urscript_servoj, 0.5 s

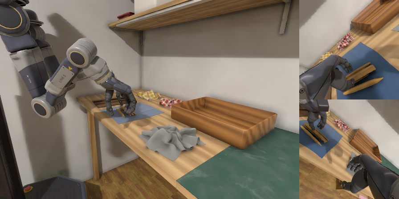R joints -14 17 61 119 16 -105 -49, 384 -341 869, 0 0 -100, 99 14 0, 44, tips 15 18 124, 21 76 125, 4 76 125, -12 77 122, -28 79 109. L joints -27 30 -26 81 -21 -84 54, 495 -78 817, 7 0 -100, -99 -7 -7, 24, tips 15 -27 124, 24 -66 125, 6 -66 126, -10 -40 66, -21 -39 59. Torso joints 554. Base. Camera 226 -893 1070, 44 86 -27, 89 -46 1
servoj([-0.2395, 0.2921, 1.0568, 2.0824, 0.2847, -1.8400, -0.8594]) # right
rq_move(139) # right
set_thumb([0.015, 0.018, 0.124]) # right
set_index([0.021, 0.076, 0.125]) # right
set_middle([0.004, 0.076, 0.125]) # right
set_ring([-0.012, 0.077, 0.122]) # right
set_little([-0.028, 0.079, 0.109]) # right
servoj([-0.4704, 0.5223, -0.4519, 1.4156, -0.3652, -1.4707, 0.9495]) # left
rq_move(191) # left
set_thumb([0.015, -0.027, 0.124]) # left
set_index([0.024, -0.066, 0.125]) # left
set_middle([0.006, -0.066, 0.126]) # left
set_ring([-0.010, -0.040, 0.066]) # left
set_little([-0.021, -0.039, 0.059]) # left
set_torso([0.554])
set_base([0.000, 0.000, 0.0000])

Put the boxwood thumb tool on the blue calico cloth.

set_middle([0.004, 0.077, 0.125]) # right
servoj([-0.3416, 0.4752, -0.4065, 1.5218, -0.3498, -1.4611, 0.8134]) # left
rq_move(190) # left
set_index([0.024, -0.065, 0.125]) # left
set_middle([0.006, -0.067, 0.125]) # left
